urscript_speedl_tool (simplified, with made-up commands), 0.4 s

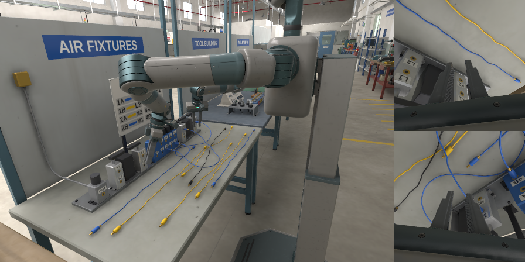R -24 471 1380, -7 94 34, -98 0 -18, 26. L -252 487 944, -32 94 -9, 29 0 -96, 26. Base. Camera 1448, -2 35 94, 100 5 0

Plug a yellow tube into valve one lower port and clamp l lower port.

right: speedl(in_tool([0.044, -0.041, -0.012, 0.24, 0.01, 0.62]), a=5)
right: rq_move(204)
left: speedl(in_tool([-0.129, 0.200, 0.052, -0.20, 0.01, -0.59]), a=5)
left: rq_move(204)
set_base([0.000, 0.000, 0.000])
